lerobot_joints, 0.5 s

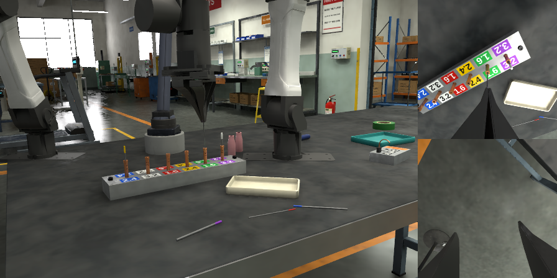R joints 1 22 78 79 92 3, 393 -297 123, 3 -4 -100, 3 100 -4, 75. L joints 42 -4 109 74 92 36, 213 137 117, 4 1 -100, 10 99 1, 0. Camera 868 246 208, -97 -15 -20, -14 99 -3
{"right_j1.pos": 1.4, "right_j2.pos": 21.8, "right_j3.pos": 77.8, "right_j4.pos": 78.7, "right_j5.pos": 92.4, "right_j6.pos": 3.1, "right_grip.pos": 100, "left_j1.pos": 41.6, "left_j2.pos": -4.1, "left_j3.pos": 109.1, "left_j4.pos": 73.8, "left_j5.pos": 91.8, "left_j6.pos": 35.8, "left_grip.pos": 1}

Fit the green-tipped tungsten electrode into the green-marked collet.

{"right_j1.pos": 1.4, "right_j2.pos": 21.8, "right_j3.pos": 77.8, "right_j4.pos": 78.7, "right_j5.pos": 92.4, "right_j6.pos": 3.1, "right_grip.pos": 100, "left_j1.pos": 41.5, "left_j2.pos": -4.3, "left_j3.pos": 114.8, "left_j4.pos": 67.7, "left_j5.pos": 91.7, "left_j6.pos": 35.6, "left_grip.pos": 0}
